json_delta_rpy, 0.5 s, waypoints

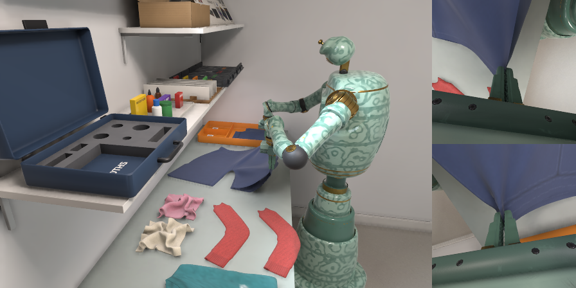R 407 -203 926, 0 1 -100, 100 -1 0, 5. L 312 217 958, -1 0 -100, -100 1 1, 2. Base. Camera 143 1525 1606, 30 -87 -38, -95 -33 0

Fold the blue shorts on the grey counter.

{"right": {"position": {"x": 1.8, "y": 4.8, "z": 15.5}, "grip": 0.02}, "left": {"position": {"x": -4.0, "y": -0.9, "z": 41.1}, "rotation": {"roll": 0.0, "pitch": 0.2, "yaw": -0.1}, "grip": 0.01}}
